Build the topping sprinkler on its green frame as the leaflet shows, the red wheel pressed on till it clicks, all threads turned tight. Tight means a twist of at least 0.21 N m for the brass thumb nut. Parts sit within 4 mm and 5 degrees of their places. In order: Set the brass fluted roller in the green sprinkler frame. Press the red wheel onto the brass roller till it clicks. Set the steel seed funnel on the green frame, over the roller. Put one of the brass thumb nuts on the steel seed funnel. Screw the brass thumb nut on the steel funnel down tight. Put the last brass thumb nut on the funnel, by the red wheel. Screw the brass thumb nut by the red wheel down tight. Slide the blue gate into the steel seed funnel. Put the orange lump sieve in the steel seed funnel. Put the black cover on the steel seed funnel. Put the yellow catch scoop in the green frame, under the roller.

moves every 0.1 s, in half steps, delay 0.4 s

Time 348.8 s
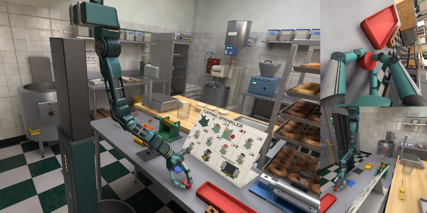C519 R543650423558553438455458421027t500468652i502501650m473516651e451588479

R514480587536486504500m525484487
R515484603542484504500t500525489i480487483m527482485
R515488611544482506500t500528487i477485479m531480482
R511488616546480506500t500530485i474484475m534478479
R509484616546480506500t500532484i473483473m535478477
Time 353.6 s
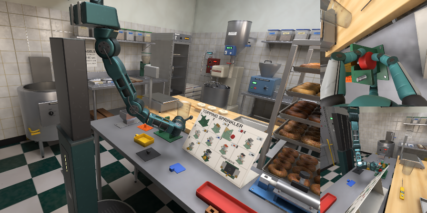C519 R543635537522564573494576435027t500469651i502501650m473516651e470582488

R508500492i478484480m534474476
R510500490i478484480m534474476
R508500492t500532483i478484480m534474475
Rt500533482i478484480m534474475
Ri479485481m534473476
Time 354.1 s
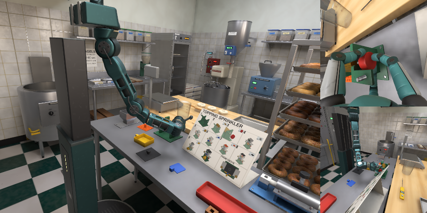C519 R543635537522564573495576435026t500469651i502501650m473516651e471582488

R506500494i479485481m534473475
Ri479485481m534473475
Ri479485481m534473475
R504500494t500526488i484488487m528481484
R502500498t500509497i494496496m510492496
R498500500t500499500i501500500m500500501
R498500502t500499500i501501500m499500500
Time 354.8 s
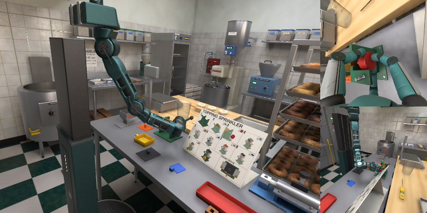C519 R544635536521564573495576435026t500469651i502501650m473516651e472581487

Rt500499500i502501500m499501500
Rt500499500i502501500m498501500
Rt500495500i507504501m495503500
Rt500487500i520512501m489506500
Rt500489500i524514501m491505500
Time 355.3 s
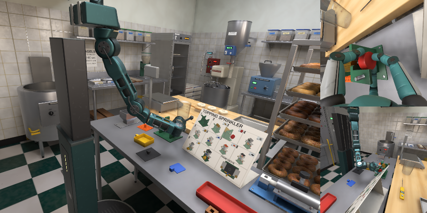C519 R544635536522564573494576435031t500466652i503502650m471517652e471582487

Rt500495500i523513501m495503500
Rt500501500i516509501m501500500
Rt500504501m503498501
Rt500504501m504498501
Rt500504500m503498500
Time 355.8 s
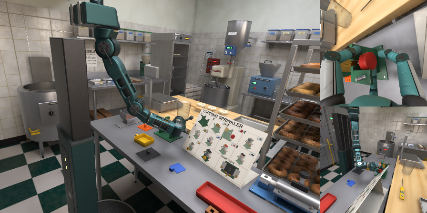C519 R544635536522564573494576435062t500455652i525515652m462522652e471582488

hold
R500496496
R498492490
R495484480
R493474470
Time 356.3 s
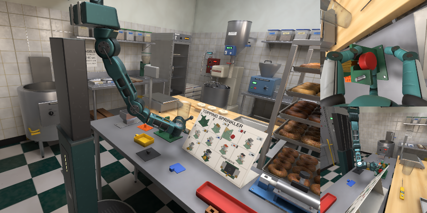C519 R544635536522564573494576435062t500460652i534520652m466520652e471582488

R488464466500496498500
R484452467498492494500t500498500i502501500m498501500
R481442483495486486500t500493500i507504500m494504500
R476438503493478480500t500488500i511506500m489506500
R475436525491468472500t500484500i515508500m486508500
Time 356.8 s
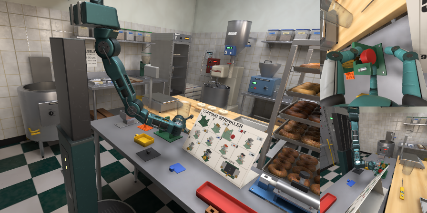C519 R542629530521564574495576435062t500460652i534520652m466520652e468583486

R472438545488462466500t500482500i516509500m484509500
R471444557486460463500t500482500i516510500m483510500
R469454561484458463500t500481500i516509500m483510500
R469464561484458461500t500486500i513507500m487507500
R469474561484460459500t500491500
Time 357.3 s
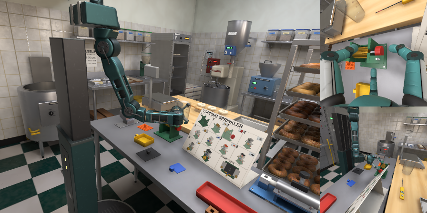C519 R537614531519565573522570432089t500446652i546526652m454526652e464585486

R471486563484462459500
R475496565484462459500t500499500
R477506567486462457500t500501500
R479512567488462456500t500501500
R479518567488462458500
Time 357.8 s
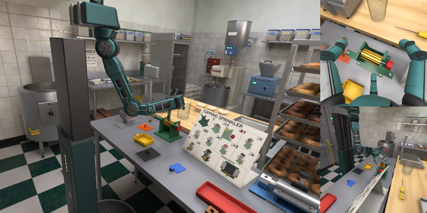C519 R527604550518570569572538442135t500423652i566538653m434538653e466584494

R479522565488462458500
R477526563488462456500
R475528559488462456500
R472526555490460458500
R472526553490458460500
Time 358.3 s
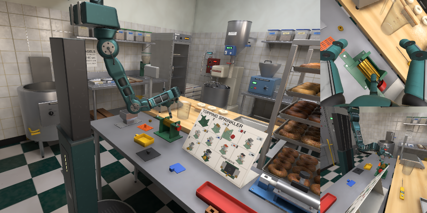C519 R522607568523571567596497471135t500424652i566538653m434538653e466583503

R472524549490458462500
R470520543490456462500
R468518539490456462500
R466516536490456462500
R465512532490456462500
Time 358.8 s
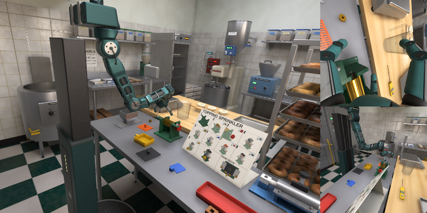C519 R514615583524568569590458510135t500424652i566538653m434538653e463583510

R465508530490454464500
R465504526490454464500
R465500522488454464500
R465496520488454464500
R465492518488456466500
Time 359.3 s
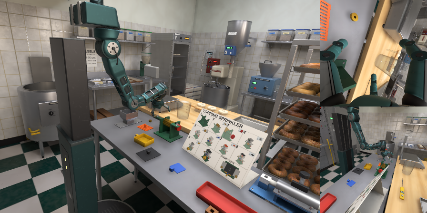C519 R506618592519567572562435544135t500424652i566538653m434538653e459583514

R463488514488456466500
R460486510486454465500
R456482508486454465500
R452480508484454467500
R448480506483454469500
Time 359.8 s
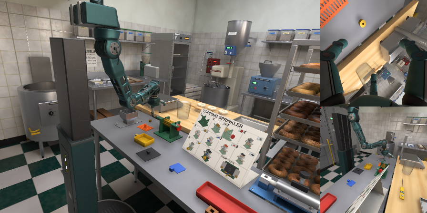C519 R495617598510570570508429570135t500424652i566538653m434538653e453584519

R444482504483454469500
R440490501481454471500
R434496499479454471500
R430502497477454473500
R428510495475454475500
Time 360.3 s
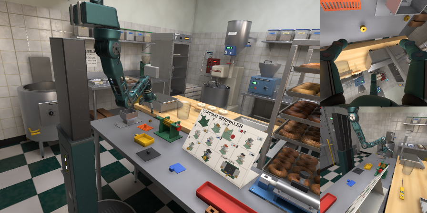C519 R481613599504579562455446571135t500424652i566538653m434538653e446584521

R430516493473454477500
R430522491471454479500
R431524487469454479500
R433524485469456477500
R441524485471460479500
